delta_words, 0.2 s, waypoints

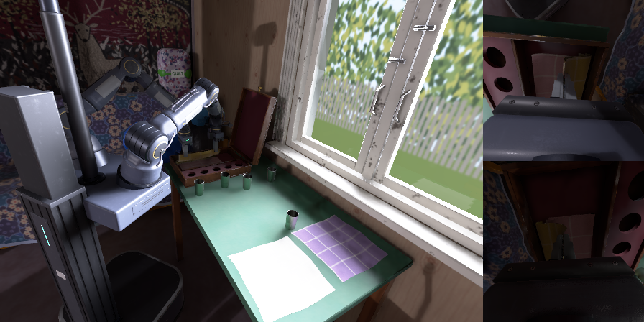R -117 586 1307, 0 100 0, 49 0 -87, 2. L -278 586 1217, 0 100 0, -49 0 87, 2. Base. Camera 669, 3 45 89, 100 -6 0

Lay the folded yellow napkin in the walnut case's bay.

R right 5 down 10 near 9 cw 1 close 2 L right 6 down 10 near 10 cw 1 close 2 B500500501
